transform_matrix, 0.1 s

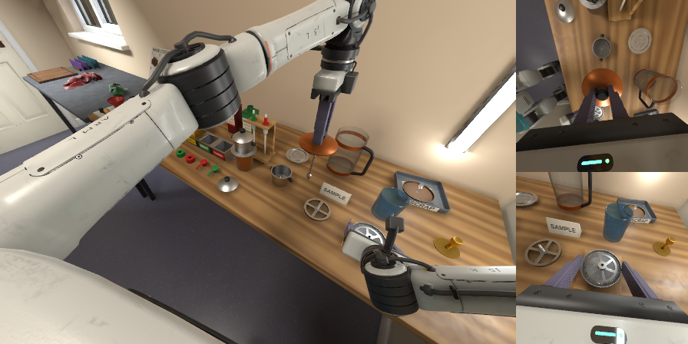R 493 -165 35, 75 -15 -65, -20 -98 0, 95. L 602 35 248, -1 -3 -100, 98 -18 0, 29. Base. Camera 146 30 530, 66 27 -70, 37 -93 0
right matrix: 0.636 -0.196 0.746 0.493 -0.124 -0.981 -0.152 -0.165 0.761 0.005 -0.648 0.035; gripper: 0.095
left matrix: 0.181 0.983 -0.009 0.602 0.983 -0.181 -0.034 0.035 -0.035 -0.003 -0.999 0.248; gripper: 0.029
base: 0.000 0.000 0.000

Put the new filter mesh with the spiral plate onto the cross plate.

right matrix: 0.636 -0.196 0.746 0.492 -0.124 -0.981 -0.152 -0.164 0.761 0.004 -0.648 0.047; gripper: 0.084
left gripper: 0.015
